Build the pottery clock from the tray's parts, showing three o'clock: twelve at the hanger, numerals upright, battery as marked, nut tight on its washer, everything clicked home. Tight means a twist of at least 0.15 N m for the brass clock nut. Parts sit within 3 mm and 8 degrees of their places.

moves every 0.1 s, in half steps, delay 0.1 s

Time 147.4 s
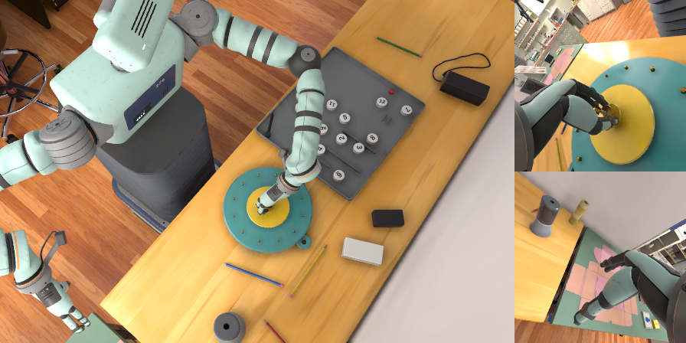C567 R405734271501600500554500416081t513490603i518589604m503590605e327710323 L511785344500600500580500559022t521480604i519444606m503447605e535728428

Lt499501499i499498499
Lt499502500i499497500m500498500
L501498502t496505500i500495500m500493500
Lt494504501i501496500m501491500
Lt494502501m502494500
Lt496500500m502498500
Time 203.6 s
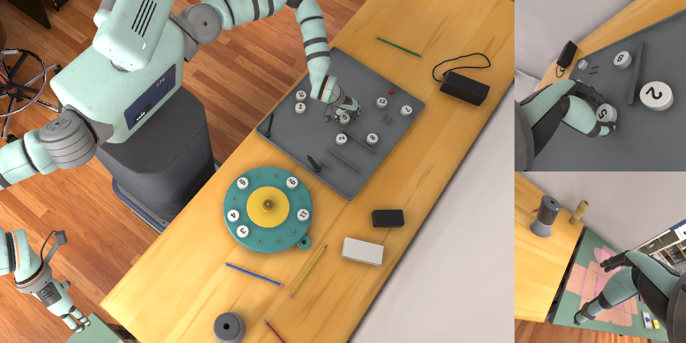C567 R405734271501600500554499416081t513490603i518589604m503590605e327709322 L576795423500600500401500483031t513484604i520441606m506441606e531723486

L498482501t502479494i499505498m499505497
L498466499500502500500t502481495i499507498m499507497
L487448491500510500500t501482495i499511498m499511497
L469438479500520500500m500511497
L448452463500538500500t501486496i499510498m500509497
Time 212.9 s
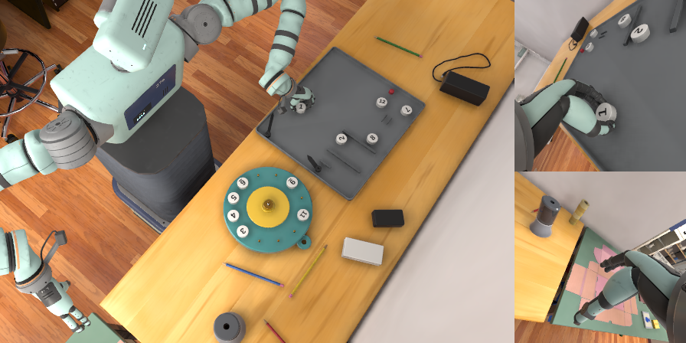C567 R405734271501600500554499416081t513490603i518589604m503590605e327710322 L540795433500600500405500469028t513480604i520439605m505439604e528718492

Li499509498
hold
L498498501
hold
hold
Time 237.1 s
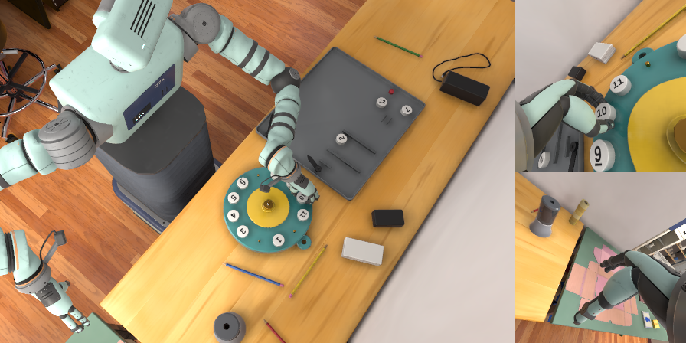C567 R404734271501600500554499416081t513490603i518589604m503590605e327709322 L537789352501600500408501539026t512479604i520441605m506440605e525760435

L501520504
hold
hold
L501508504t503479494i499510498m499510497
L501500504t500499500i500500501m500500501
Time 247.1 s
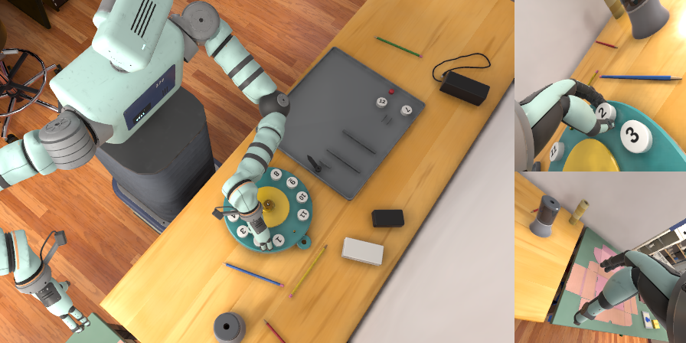C567 R405734271501600500554499416081t513490603i518589604m503590605e327709323 L505789319500600500438500579026t513479604i519441605m507441605e515753409

L501510504
L501516504
L501518502
Li498521493
hold
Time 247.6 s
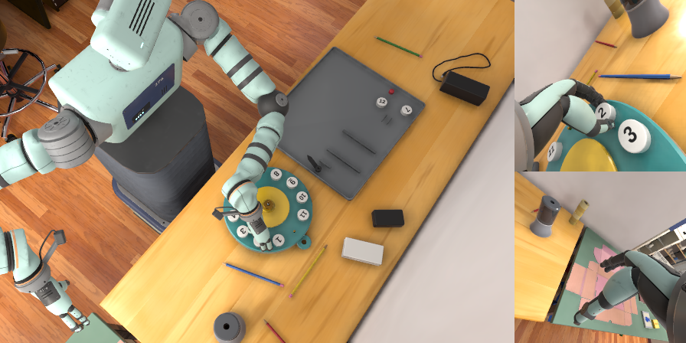C567 R404734272501600500554499416081t513490603i518589604m503590605e327709322 L505789320500600499438501579026t513479604i520441605m507441605e515753409

hold
L501506502t503470488i498515495m498515494
L501498502t501489498i499505499m499505499
L501496502t500501500i500499500m500499500
Li500498500
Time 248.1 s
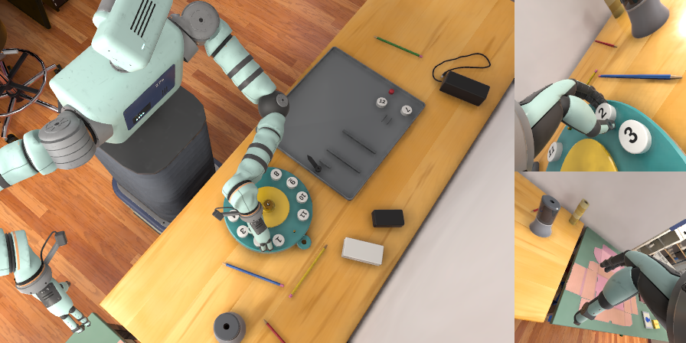C567 R405734271501600500554500416081t513490603i518589604m503590605e327709322 L505789319500600500438500579028t513482604i520441605m506441605e515753409

Lt500500499i500498500m501497500
L499494504m501499500
L501482504t500503500i499496500m501496500
L502464506t500507500i499492500m499494500
L508444514500498500500t500507500
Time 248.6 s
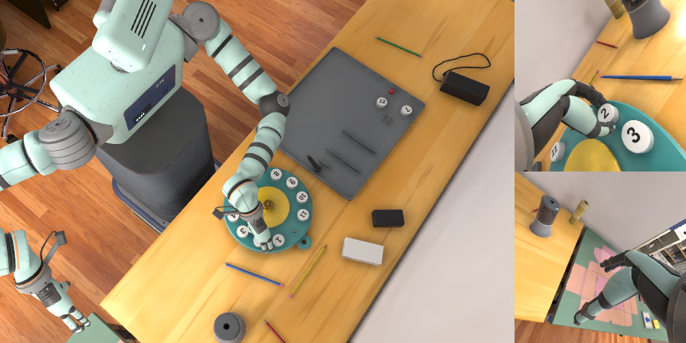C567 R405734271501600500554500416081t513490603i518589604m503590605e327709323 L505784320500600500438500579040t513486604i520434605m507434605e516752409

L520432528500496500500t500503500i500498500m498498500e526472511
L541448551500492500500e538480533
L559470571500488500500e543494557
L572488586500482500500m500501500
L578494595500478500500
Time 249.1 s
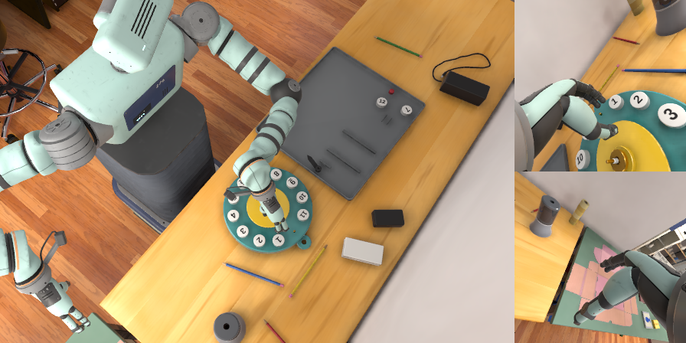C567 R405734271501600500554500416081t513490603i518589604m503590605e327710323 L518775334500600499431501572042t513488604i520434605m505433605e526749421

L581498596501476502500
L581498596502470501500
L581500598502466499500
L581500598502464499500
L581498598502462499500
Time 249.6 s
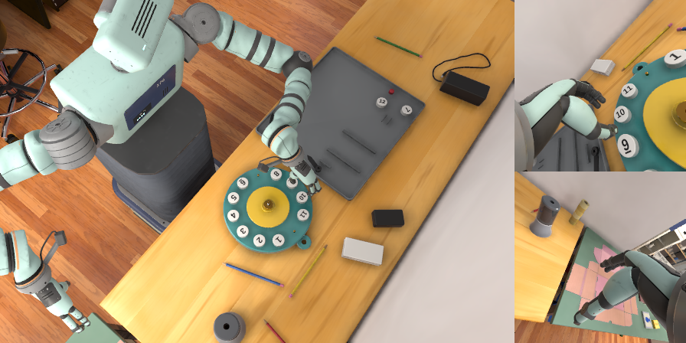C567 R405734271501600500554499416081t513490603i518589604m503590605e327710323 L540775360500600499413500550042t513488604i520434605m505434605e533748444

L583498597500462500500
L583500595500462500500
L581498596502462499500
L581498596502462499500
L581498596500462500500
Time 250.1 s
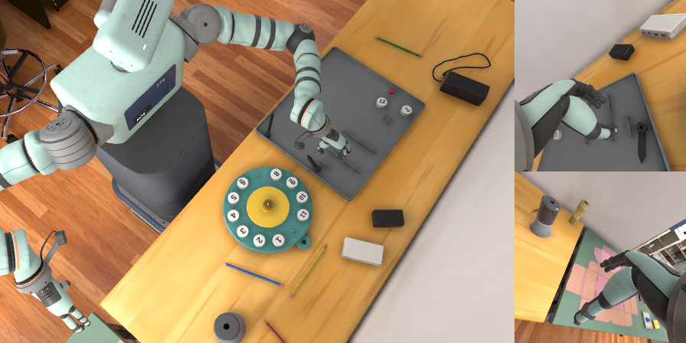C567 R405734271501600500554499416081t513490603i518589604m503590605e327710323 L562775386500600500401500516042t513488604i520434605m505434605e535743465

L579498596500462500500
L579498596502462499500
L580498594502464499500
L580496594501466498500
L578498595501470498500
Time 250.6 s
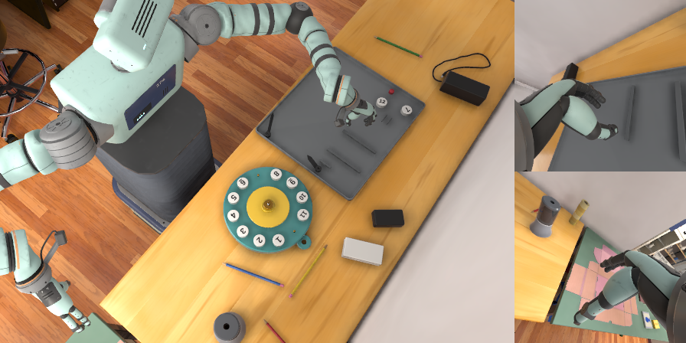C567 R405734271501600500554499416081t513490603i518589604m503590605e327710323 L587775415500600500402500479042t513488604i520434605m505434605e533738478

L578498595500474500500
L578506593500480500500
L572514586501484498500
L557532569501488498500
L541546549499492498500
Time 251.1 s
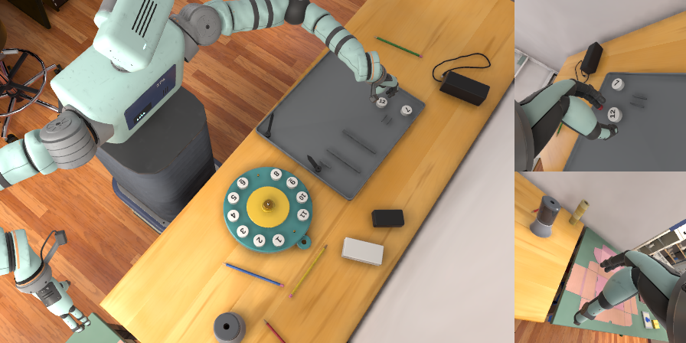C567 R405734271501600500554499416081t513490603i518589604m503590605e327710322 L605779436499600500407499464042t513488604i520434605m505434605e531736483

L522542527499496498500
L507528510
L501512502
hold
hold
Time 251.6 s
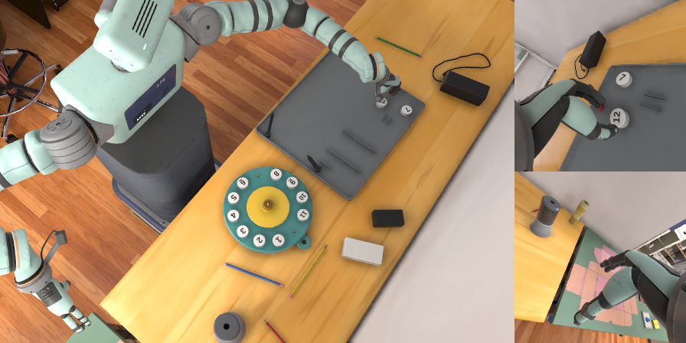C567 R405734271501600500554499416081t513490603i518589604m503590605e327710323 L608786440500600500408500462042t513488604i520434605m505434605e531739482

hold
hold
hold
L498496499
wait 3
L498504499
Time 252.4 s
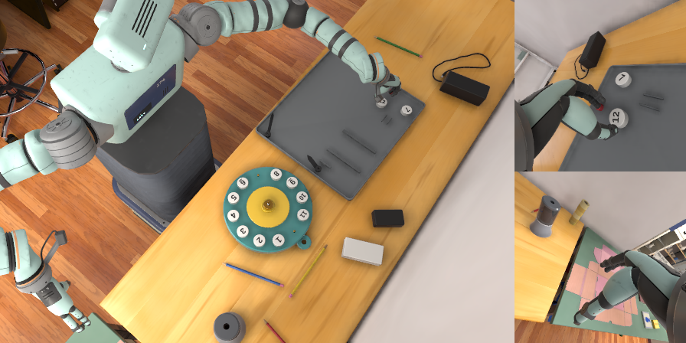C567 R405734271501600500554499416081t513490603i518589604m503590605e327710322 L608786439500600500408500462042t513488604i520434605m505434605e531739482

L499514498502498499500
L499524498
L499532498500500500500
L499528502
L499518502t500497500i500503500m500503500
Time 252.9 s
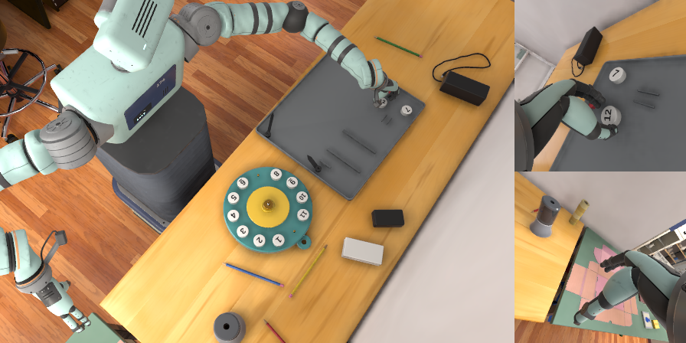C567 R405734271501600500554500416081t513490603i518589604m503590605e327710322 L608794439500600500408500461042t513488604i520434605m505434605e531742480

L498508501t500492500i500508500m500508500
L498502501t500497500i500504500m500503500
L498500501t500494500i500502500m500502500
Lt501488498i499505499m500505498
Lt501481495i499509498m500509497
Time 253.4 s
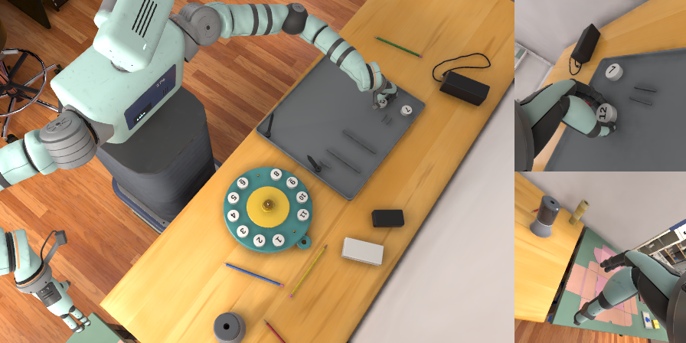C567 R405734271501600500554499416081t513490603i518589604m503590605e327710322 L608795439500600500408500461030t513481604i520439605m505439605e530743480

Lt501483496
L499494502t501483496i499509498m500509498
L498480501t501484496
L495462497500502500500i499509498
L486444485500506500500
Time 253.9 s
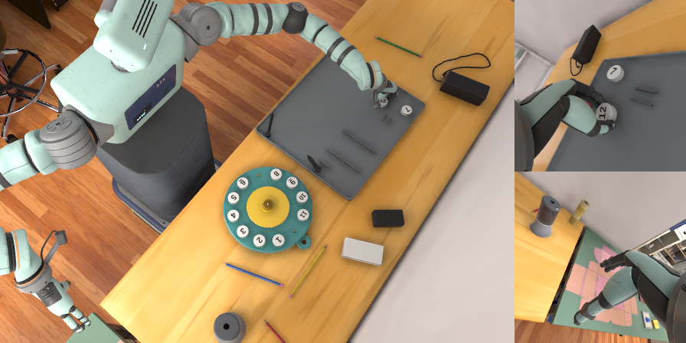C567 R405734271501600500554500416081t513490603i518589604m503590605e327710322 L608791438500600500408500462028t513480604i520440605m506440605e531742481

L474438468500512500500
L459452443500524500500
L442476419500534500500
L432492405501544502500
L428496398499552502500e504508484
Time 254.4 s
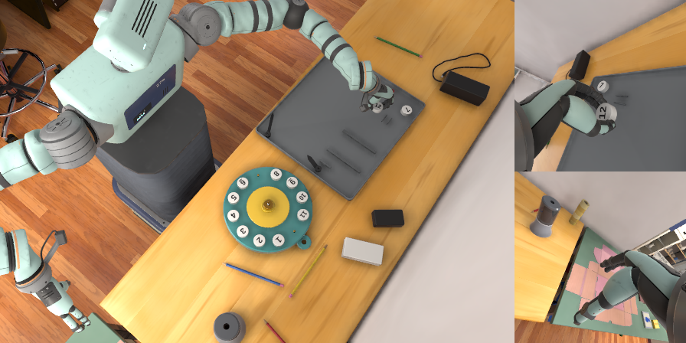C567 R405734271501600500554500416081t513490603i518589604m503590605e327710322 L594782418500600501400500492027t513480604i520440605m506440605e531740481

L427496396498558501500
L425498396500560500500
L425498394499562502500
L425498394499562502500
L425498394498562501500
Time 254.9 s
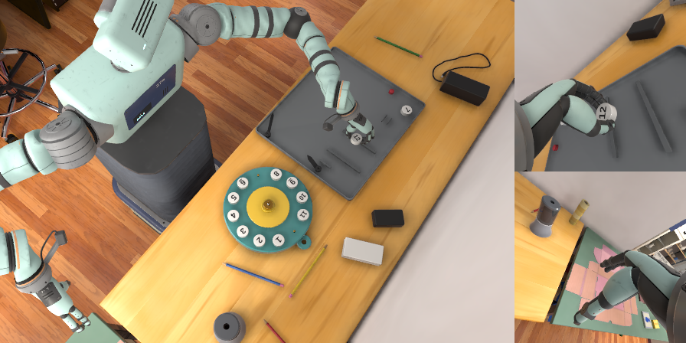C567 R405734271501600500554499416081t513490603i518589604m503590605e327710322 L576782392500600501409500542027t513480604i520440605m506440605e533744473

L427498394498562501500
L425498394498562501500
L425498394498562501500
L425498394498560501500
L425498394500560500500
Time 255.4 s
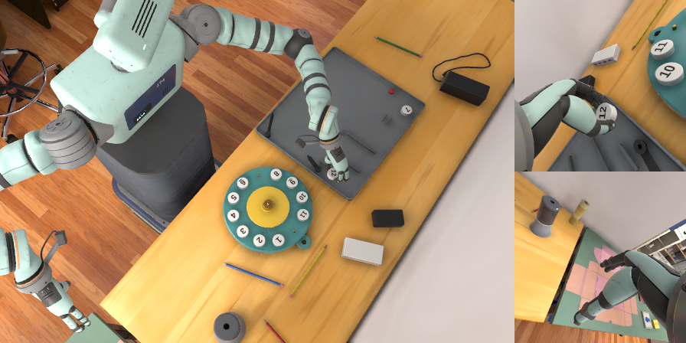C567 R405734271501600500554499416081t513490603i518589604m503590605e327710323 L556782363500600501447500585027t513480604i520440605m506440605e534749455

L425496396500562500500
L427496396498560501500
L428498398498552501500
L431498403498544501500
L443498422498534501500
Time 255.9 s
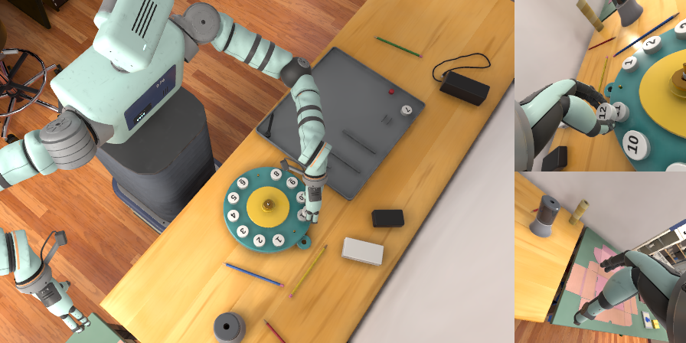C567 R405734271501600500554500416081t513490603i518589604m503590605e327710323 L536782334500600501496499600027t513480604i520440605m506440605e530749429

L458502445498522501500
L477510471498512501500
L491514490
hold
L499500502
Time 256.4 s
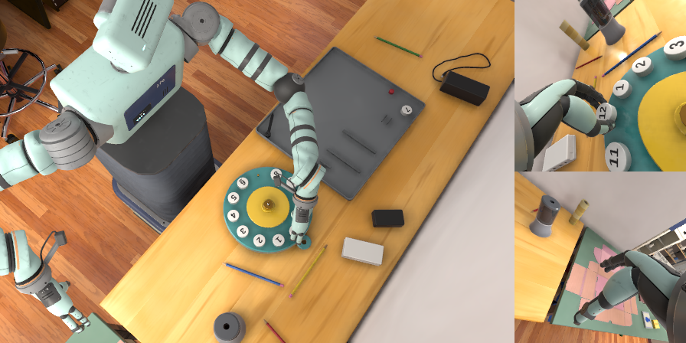C567 R405734271501600500554500416081t513490603i518589604m503590605e327710323 L530785326500600500507500600027t513480604i520440605m506440605e526749421

hold
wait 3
L501496504
L502496506
hold
hold
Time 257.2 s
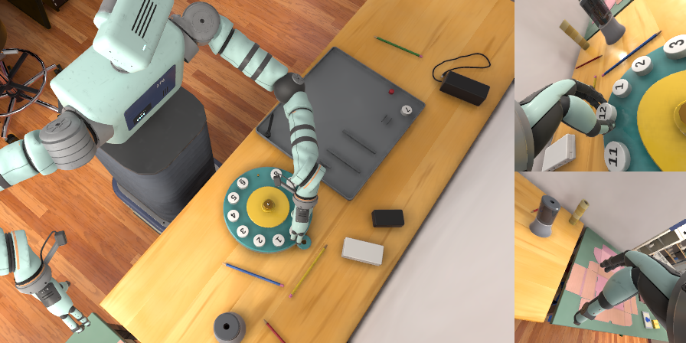C567 R405734271501600500554500416081t513490603i518589604m503590605e327710323 L531785326500600500507500600027t513480604i520440605m506440605e526749422

hold
L499500502500504500500t503473491i498514497m499514495
L497504505500508500500t504464484i498519494m499518492
L497506505t504463483i498519494m499519492
L499508504t504462481i498521493m499520491
L501510504
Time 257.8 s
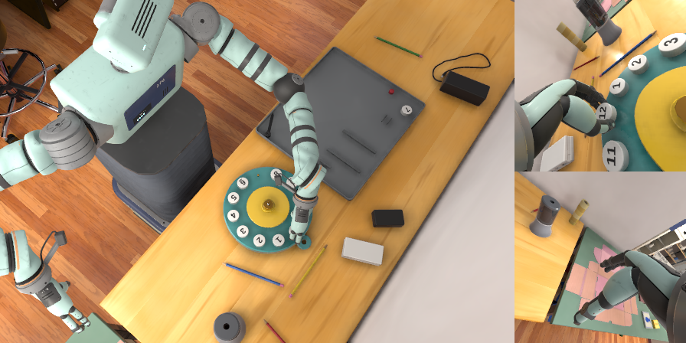C567 R405734271501600500554500416081t513490603i518589604m503590605e327710323 L530787327500600500510500599026t513479604i521441605m505441605e526750422

L501510502
L499510502
L500510500
L501514502
L501518502
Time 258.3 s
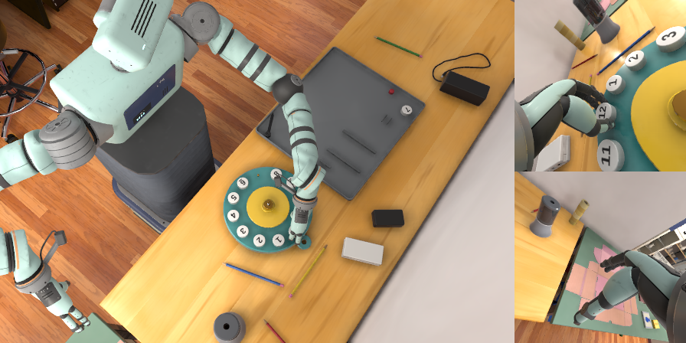C567 R404734271501600500554499416081t513490603i518589604m503590605e327710322 L530789327500600500510500599025t513480604i522442605m505442604e525751422

L501518502
hold
hold
L501508502t502479494i498510498m500510497
L501498502t500499500i500500501m500500501
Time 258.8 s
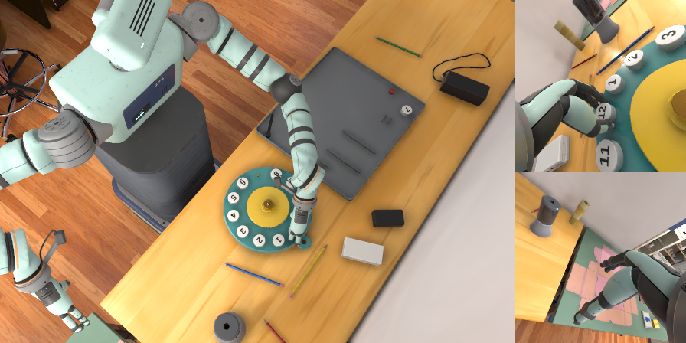C567 R404734271501600500554499416081t513490603i518589604m503590605e327709322 L530789327500600500510500599026t513480604i522442605m505442604e525752421

Lt500501500i500499500m500499500
Lt500501500i500498500m500498500
L499498504t500500499i500498499m500498499
L499494504m500499500
L499480502t500507500i500493500m500494500
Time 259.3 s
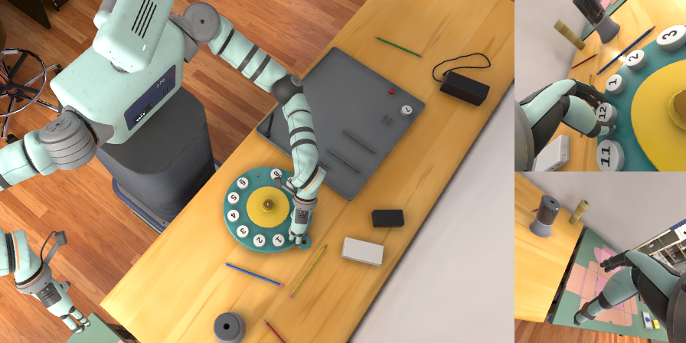C567 R405734271501600500554500416081t513490603i518589604m503590605e327710322 L530789327500600500510500599031t513483604i522440605m505439604e525751422

L501464504i499492500m500493500
L513460517500496500500t500505501i498495501m500495501
L528464534500494500500t500501500i498499500
L549476557498488501500t500499500m501501500
L569490578500482500500m501501500
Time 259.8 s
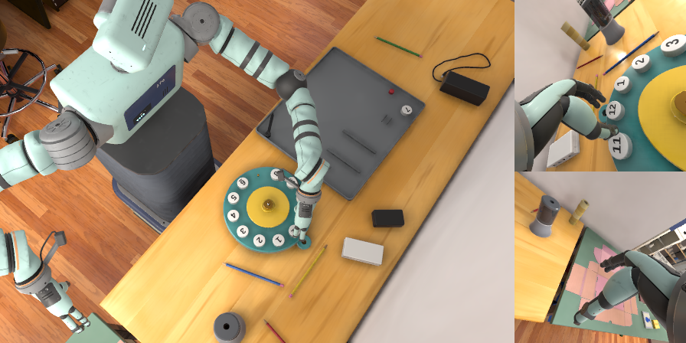C567 R405734271501600500554499416081t513490603i518589604m503590605e327710323 L535781331500600500507500600043t513489604i520433605m505433605e530748428

L583498591500478500500
L589498596500472500500
L589498598500466500500
L589498598500460500500
L590498600500458500500
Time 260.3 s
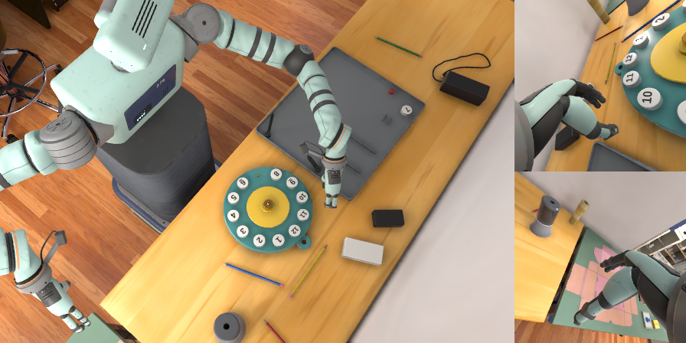C567 R405734271501600500554499416081t513490603i518589604m503590605e327710323 L559781356500600499480501598042t513488604i520434605m506434605e534747451

L589498598500458500500
L589498598502456499500
L589498598502456499500
L589496598500456500500
L589498598500456500500
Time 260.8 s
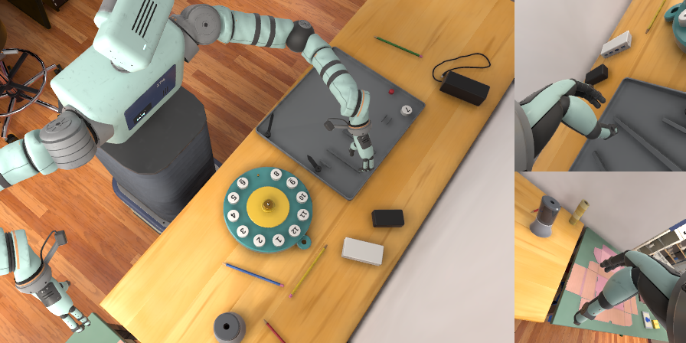C567 R405734271501600500554499416081t513490603i518589604m503590605e327710323 L584781383500600500442500581042t513488604i520434605m506434605e534743468

L589496598502456499500
L589498598502458499500
L589498598499462498500
L587498598501464498500
L586498594502470499500
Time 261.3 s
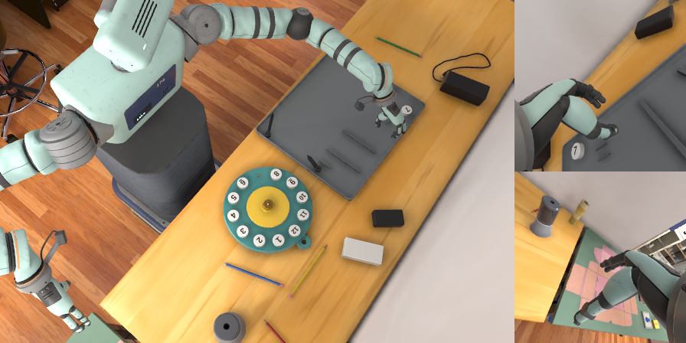C567 R405734271501600500554499416081t513490603i518589604m503590605e327710323 L609781410499600499415500553042t513488604i520434605m506434605e534739472

L583498589502476499500
L568504572501482498500
L550512554501488498500
L528520532501494498500
L510522512
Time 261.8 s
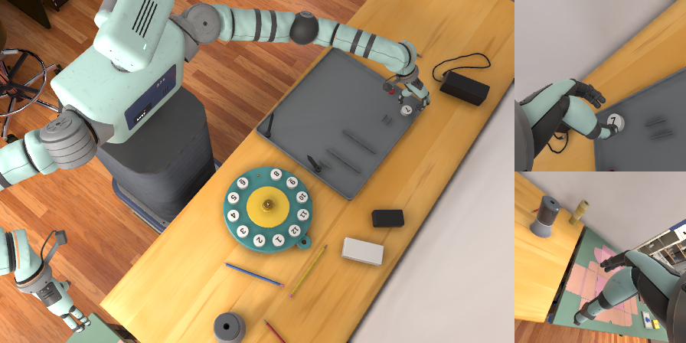C567 R405734271501600500554499416081t513490603i518589604m503590605e327710323 L627784430499600500407499536042t513488604i520434605m506434605e537737462

L501512502
hold
hold
hold
hold
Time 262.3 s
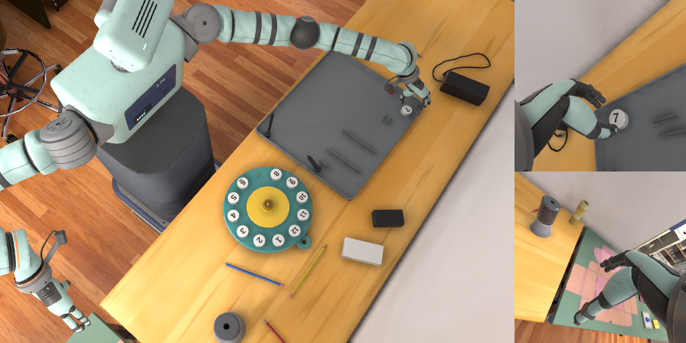C567 R405734271501600500554499416081t513490603i518589604m503590605e327710323 L628786431500600500407500536042t513488604i520434605m506434605e537737461

hold
L496496499
L495496497
hold
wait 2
L494504502
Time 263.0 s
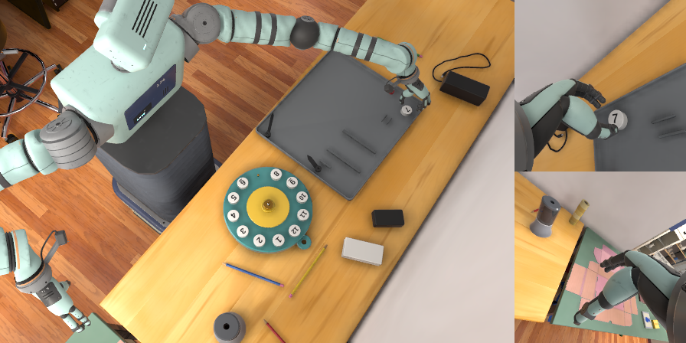C567 R405734271501600500554499416081t513490603i518589604m503590605e327710323 L628786430500600500407500536042t513488604i520434605m506434605e537737461

L493512504498498501500
L493522504
L494530502
L496526501
L496516501t500497500i500502500m500503500
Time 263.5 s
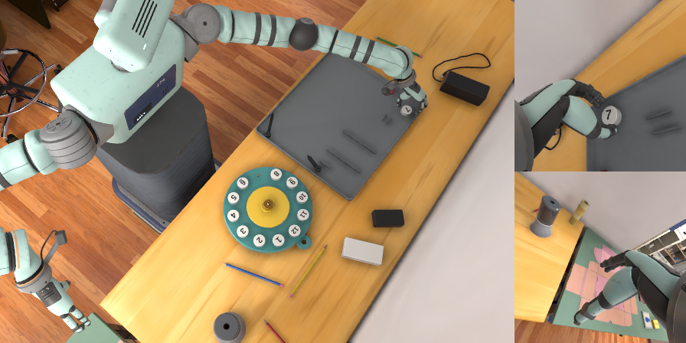C567 R405734271501600500554499416081t513490603i518589604m503590605e327710323 L627792431500600499406500535042t513488604i520434605m506434605e536740460

L496508501t500492500i500508500m500508500
L498504501t500497500i500504500m500503500
Lt500494499i500502500m500502499
Lt500488498i499504500m499505499
Lt501481495i499508498m499509497
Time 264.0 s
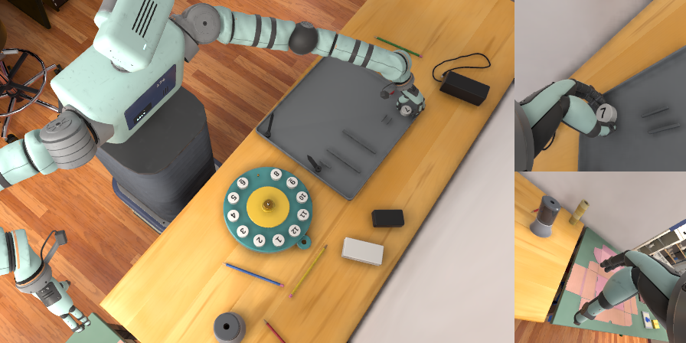C567 R405734271501600500554499416081t513490603i518589604m503590605e327710323 L627795431500600499406500535030t513481604i520439605m506439605e536741459

Lt501486497i499507499m500508498
Lt501486497i500508499m500509498
hold
L495496504t501485496i499508498
Lt501484496
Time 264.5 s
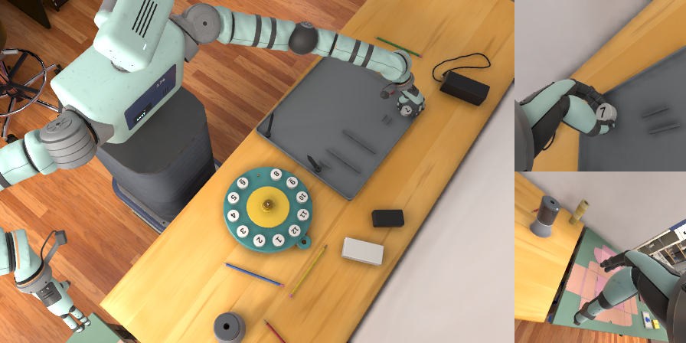C567 R405734271501600500554499416081t513490603i518589604m503590605e327710323 L627795431500600499406500535028t513480604i520440605m505440605e536741460

hold
hold
L498478501
L498460501
L497454503
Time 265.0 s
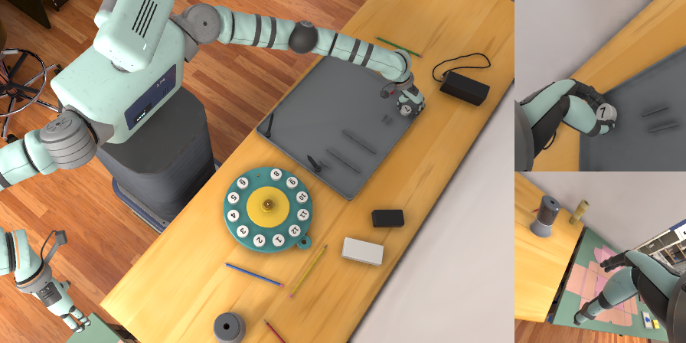C567 R405734271501600500554500416081t513490603i518589604m503590605e327710323 L627792431500600500406500535028t513480604i520441605m505440605e536740461

L496458501
L496472501
L496488501
hold
hold
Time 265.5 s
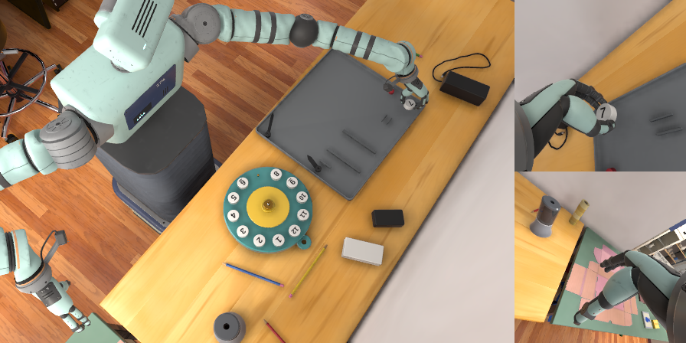C567 R405734271501600500554500416081t513490603i518589604m503590605e327710323 L627786431500600499406500535028t513480604i520441605m505440605e536738464

B497503500
B489512500
B478523500
B471531500
B471532500
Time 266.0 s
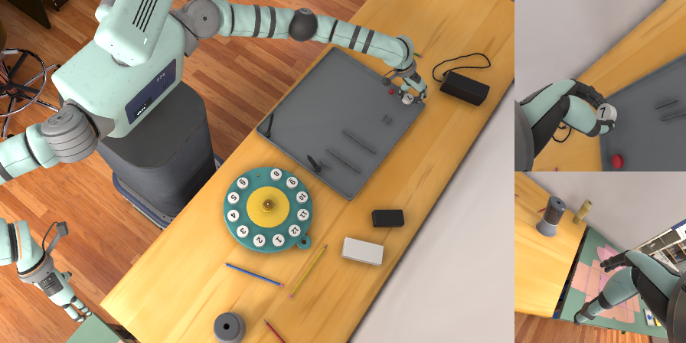C567 R403734283501600500554500416081t513490603i518589604m503590605e325710335 L626785443500600500406500535028t513480604i520440605m505440605e535738476

L497498505500500500500 B476526500
B485515500
hold
hold
hold
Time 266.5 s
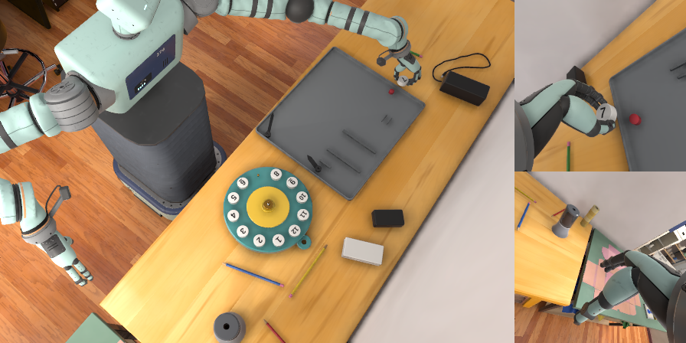C567 R403735292501600500554500416081t513490603i518589604m503590605e325710344 L625786452500600500406500535028t513480604i520440605m505440605e534738485

hold
hold
hold
hold
hold
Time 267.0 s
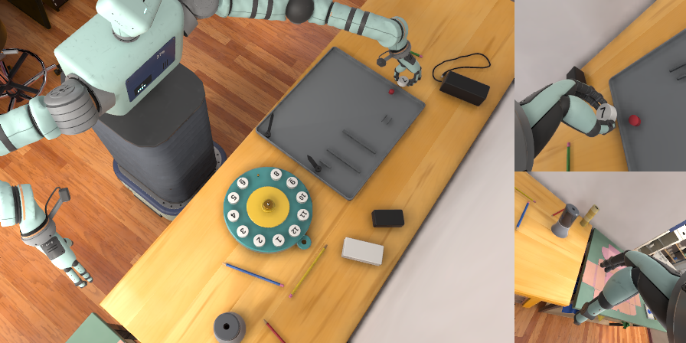C567 R403733294501600500554499416081t513490603i518589604m503590605e325710345 L625786454500600500406500535028t513480604i520441605m505440605e534738486

hold
hold
L486482496
L470472483
L445478466t500483496m500509497
